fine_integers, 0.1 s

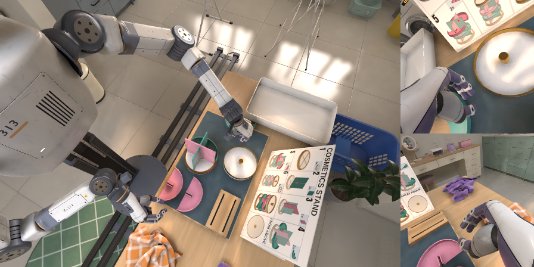R 387 -49 163, 55 45 -71, 63 -77 0, 17, tips 15 31 124, 24 63 125, 6 63 125, -10 40 66, -21 39 59. L 534 380 66, -22 1 -98, -96 -20 21, 14, tips 15 -32 125, 24 -61 126, 7 -61 126, -10 -40 66, -22 -39 59. Camera 550 -33 922, -20 37 -91, 90 44 -1
38702,-4928,16300,-25263,-8985,-10480,1695,1480,3094,12410,2414,6270,12535,620,6308,12512,-997,3998,6576,-2114,3868,5913,53388,38008,6647,23221,-19009,-2682,1418,1486,-3205,12457,2412,-6100,12565,663,-6146,12570,-979,-3983,6647,-2156,-3938,5930

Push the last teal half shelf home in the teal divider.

38717,-4923,16293,-25263,-8984,-10478,1699,1482,3025,12418,2412,6275,12533,618,6312,12509,-1001,4003,6595,-2074,3880,5870,55194,40562,6270,20368,-22289,-2659,1434,1493,-3184,12461,2413,-6094,12566,664,-6140,12572,-982,-3975,6649,-2111,-3916,5940
